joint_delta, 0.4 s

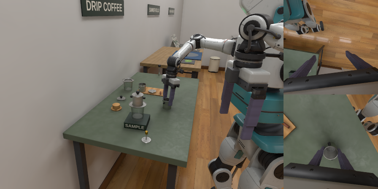R joints 94 59 -111 112 -97 69 -152, 432 -274 44, 7 4 -100, -43 90 0, 55. L joints 132 75 -106 119 111 -106 46, 339 345 278, 0 0 -100, 0 100 0, 128. Torso joints 383. Base. Camera 620 821 564, -2 -92 -40, -100 1 2

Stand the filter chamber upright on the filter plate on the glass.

R519506513509518525498491 L500501500500500500500500 B500500500
